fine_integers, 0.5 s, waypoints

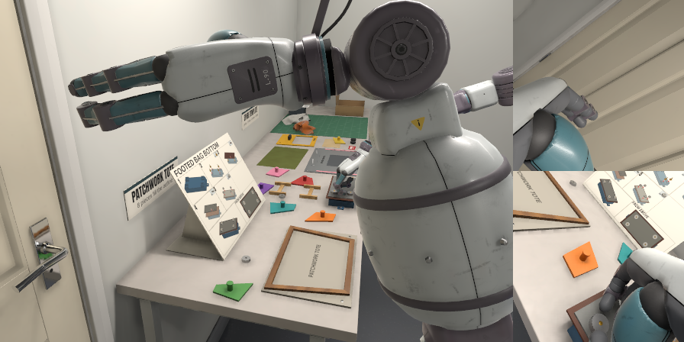R 628 -571 49, 0 -1 -100, 85 52 0, 15, tips 24 34 133, 26 83 135, 8 54 93. L 839 366 588, 89 -45 -9, -43 -88 19, 119, tips 21 14 152, 30 -130 154, 6 -130 154. Base. Camera 608 736 636, 26 -89 -36, -96 -28 -1
62793,-57144,4892,15363,27393,-90,1459,2389,3352,13316,2586,8273,13497,848,5428,9297,83868,36583,58759,20205,-2794,17630,11900,2142,1353,15194,2994,-12963,15359,579,-13014,15447,0,0,0

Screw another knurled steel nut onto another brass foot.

62924,-56884,4881,4460,31109,-142,1516,2395,3292,13305,2563,8212,13494,849,5432,9312,83896,36586,58767,20202,-2798,17628,11900,2134,1348,15194,2994,-12955,15362,577,-13005,15450,-8,-5,0
